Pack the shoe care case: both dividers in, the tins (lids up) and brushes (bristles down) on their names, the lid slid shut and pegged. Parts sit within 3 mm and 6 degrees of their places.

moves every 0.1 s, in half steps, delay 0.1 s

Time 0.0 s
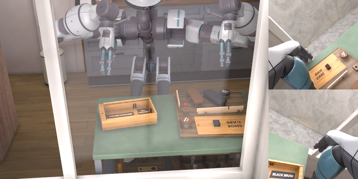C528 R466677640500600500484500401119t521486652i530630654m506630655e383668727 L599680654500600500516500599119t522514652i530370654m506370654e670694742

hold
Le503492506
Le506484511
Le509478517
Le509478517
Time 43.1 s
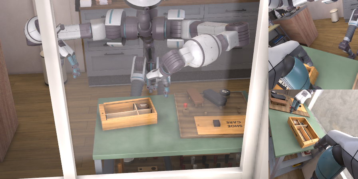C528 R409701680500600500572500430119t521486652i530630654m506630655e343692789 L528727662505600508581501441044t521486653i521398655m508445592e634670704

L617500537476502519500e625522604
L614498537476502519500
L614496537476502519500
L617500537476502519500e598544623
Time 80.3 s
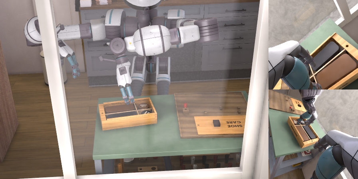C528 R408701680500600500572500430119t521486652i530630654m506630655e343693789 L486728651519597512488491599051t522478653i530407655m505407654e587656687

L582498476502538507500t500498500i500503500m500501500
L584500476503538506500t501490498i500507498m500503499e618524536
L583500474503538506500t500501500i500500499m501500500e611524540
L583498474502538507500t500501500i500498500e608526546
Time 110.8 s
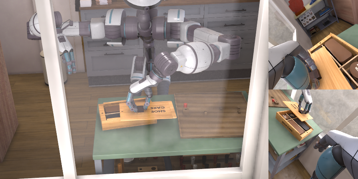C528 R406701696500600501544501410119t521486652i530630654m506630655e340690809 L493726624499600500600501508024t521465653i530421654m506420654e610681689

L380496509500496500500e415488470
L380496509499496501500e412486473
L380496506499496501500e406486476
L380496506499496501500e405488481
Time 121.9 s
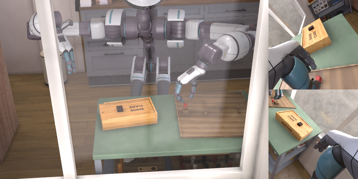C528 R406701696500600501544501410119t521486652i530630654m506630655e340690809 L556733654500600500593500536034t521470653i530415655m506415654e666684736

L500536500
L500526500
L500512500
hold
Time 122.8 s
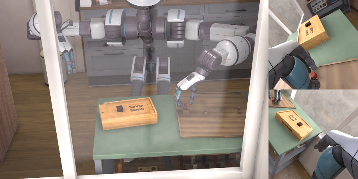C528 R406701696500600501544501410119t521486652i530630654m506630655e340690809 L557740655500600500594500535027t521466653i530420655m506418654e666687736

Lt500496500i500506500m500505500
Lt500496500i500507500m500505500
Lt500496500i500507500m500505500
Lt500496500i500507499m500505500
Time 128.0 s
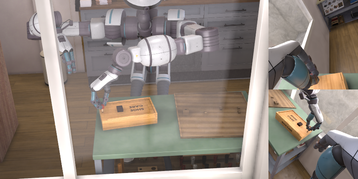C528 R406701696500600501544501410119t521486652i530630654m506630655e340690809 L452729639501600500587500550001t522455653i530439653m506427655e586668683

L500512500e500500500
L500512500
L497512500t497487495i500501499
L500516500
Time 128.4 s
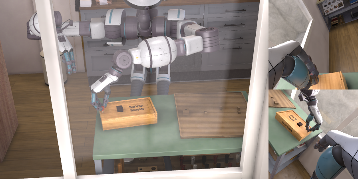C528 R406701696500600501544501410119t521486652i530630654m506630655e340690809 L452731639500600500587500550001t522455653i530439653m506427655e586669683

L500516497
L501514499
L500514500
L500514500
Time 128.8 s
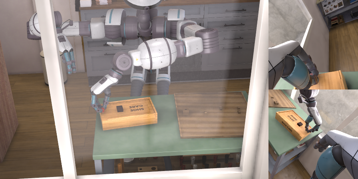C528 R406701696500600501544501410119t521486652i530630654m506630655e340690809 L452734639500600500587500549001t522455653i530439653m506427655e586670683

L500514500
L500510500
L500498500
hold
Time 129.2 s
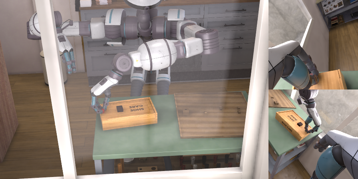C528 R406701696500600501544501410119t521486652i530630654m506630655e340690809 L452735639500600500587500550001t522455653i530439653m506428655e586671683

hold
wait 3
Lt498493498i500501500m500506497
Lt500499500i500500501m500501500
Lt500501500i500499500m500499500
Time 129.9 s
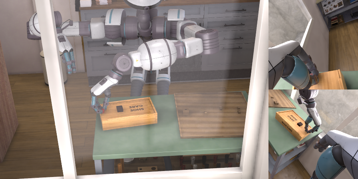C528 R406701696500600501544501410119t521486652i530630654m506630655e340690809 L452735639500600500587500550002t522455653i530439654m505427655e586671683

hold
Lt500501499i500498499m500499499
Lt500501500i500498500
Lt500505500i500493501m500496500
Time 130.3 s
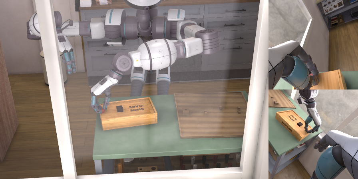C528 R406701696500600501544501410119t521486652i530630654m506630655e340690809 L452735639500600500587500550006t522457653i530437653m505425655e586671683

Lt499509500i500483501m501492499
Lt499510500i500478500m501491499
Li500486501m500495500
Lt500502501i500495501
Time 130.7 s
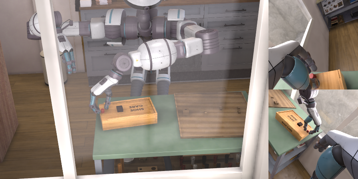C528 R406701696500600501544501410119t521486652i530630654m506630655e340690809 L452735639500600500587500550030t521467653i530417654m506416654e586671683

hold
L500496500m500501500
L500486500
L497474497
L493468493
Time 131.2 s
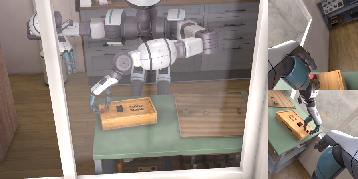C528 R406701696500600501544501410119t521486652i530630654m506630655e340690809 L452733639500600500587500550030t521467654i530417655m506417655e586670683

L483476486
L473490476499502499500
L473508476
L483516486e483502497
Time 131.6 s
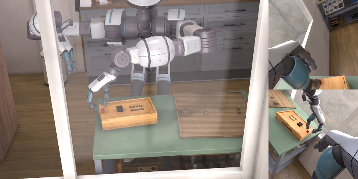C528 R406701696500600501544501410119t521486652i530630654m506630655e340690809 L449729636500600500587500549029t521467654i530417655m506417655e582669683

L496518496
L503514500
L501514501
L500518500
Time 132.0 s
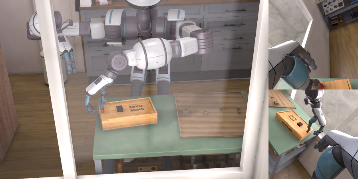C528 R406701696500600501544501410119t521486652i530630654m506630655e340690809 L447731635501600500587499549028t522466653i530417655m506417655e579670682

L499520499t499502500
Lt500503500
hold
hold
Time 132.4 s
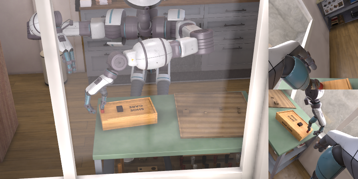C528 R406701696500600500544500410119t521486652i530630654m506630655e340690809 L447731635501600500587499549029t521466653i530417655m506417655e579670682

hold
L501514499t500503501
L501508499
L501502499
L503494500
L506480503t500503501
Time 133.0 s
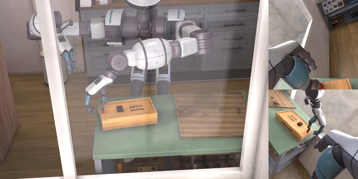C528 R406701696500600501544501410119t521486652i530630654m506630655e340690809 L447731635501600500587499549030t521468653i530417655m506417655e579670682

L509460505t500501500
L513438510t500499500e516466510
L517424511e519458512
L520420511t500498500e519460512
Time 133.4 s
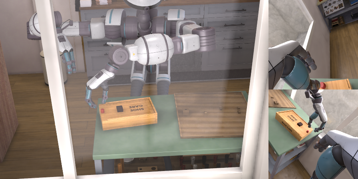C528 R406701696500600501544501410119t521486652i530630654m506630655e340690809 L450720636500600500587500549031t521468654i530417655m506417655e582664684

L519430510e519466512
L513448507e513474510
L507468504e504488504
Le503494503
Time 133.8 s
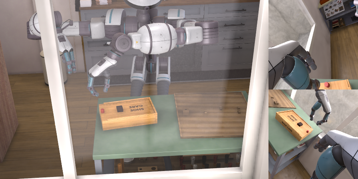C528 R406701696500600501544501410119t521486652i530630654m506630655e340690809 L453709638500600500587500549029t521467654i530417655m506417655e585660685

L500496500
hold
hold
hold
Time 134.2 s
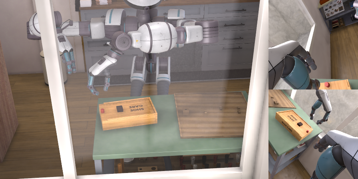C528 R406701696500600501544501410119t521486652i530630654m506630655e340690809 L453708638501600500587500549029t521467654i530417655m506417655e585659686

hold
hold
hold
hold
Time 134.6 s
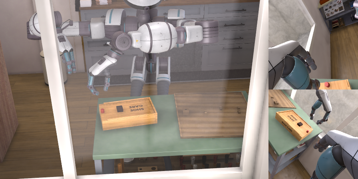C528 R406701696500600501544501410119t521486652i530630654m506630655e340690809 L453708638501600500587500549029t521467654i530417655m506417655e585659686

hold
hold
hold
hold
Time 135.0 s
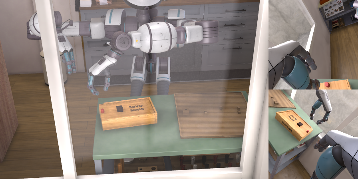C528 R406701696500600501544501410119t521486652i530630654m506630655e340690809 L453708638501600500587500549029t521467654i530417655m506417655e585659686

done
